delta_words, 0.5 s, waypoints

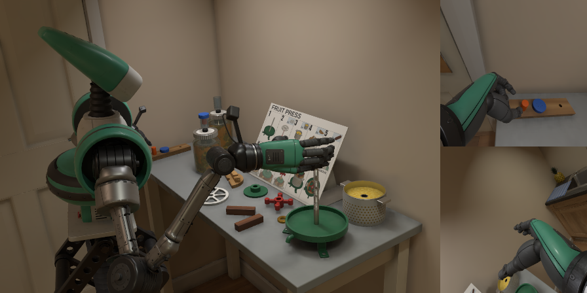R 168 408 1032, 60 15 79, 80 -7 -59, 96, tips 15 -12 123, 21 106 124, 4 106 125, -13 107 122, -28 104 102. L -393 729 1978, 47 75 47, 70 1 -71, 20, tips 15 -22 125, 15 -71 125, 6 -43 74, -10 -40 66, -21 -39 59. Base. Camera 820, -3 36 93, 100 8 0

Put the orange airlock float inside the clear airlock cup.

R right 0 L right 12 down 20 away 11 tipaway 0 open 1t500500500i499500500m500500500r500500500l500500500 B500500500
